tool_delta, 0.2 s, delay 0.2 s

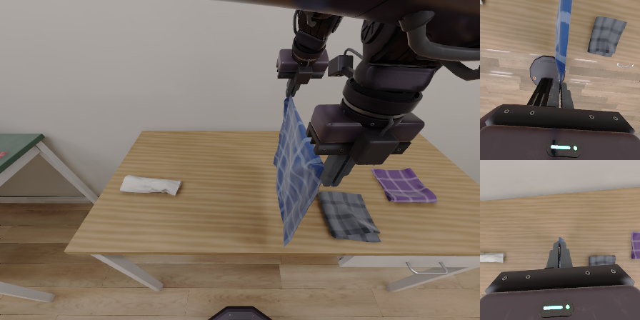R 148 234 511, -1 91 42, 100 0 1, 2. L 150 231 188, 0 100 0, 100 0 1, 3. Base. Head 0 45. Camera 1444, 0 71 70, 100 0 0

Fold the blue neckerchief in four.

R501500500500500500501 L499500500500500500501 B500500500 E500500
